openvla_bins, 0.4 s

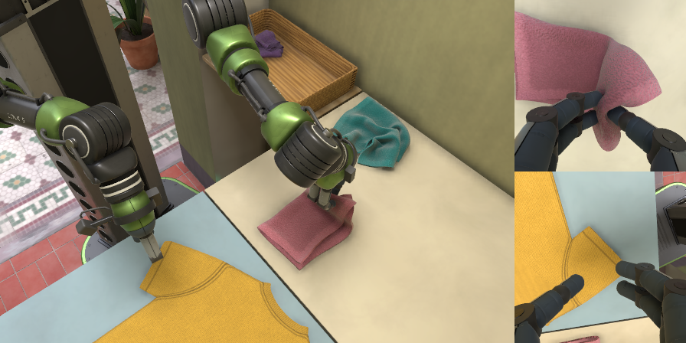R -194 128 737, 0 61 79, -53 -67 52, 33, tips 0 -26 145, 12 24 147, -12 24 146. L 143 48 817, 10 53 84, 68 -66 34, 3, tips 0 13 145, 12 -6 147, -12 -7 147. Base. Camera 776, 0 -61 -79

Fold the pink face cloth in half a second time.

128 128 128 128 128 128 66 128 128 128 128 128 128 128 128 128 103 155 126 132 140 107 0 128 128 128 128 128 128 128 128 128 128 128 128
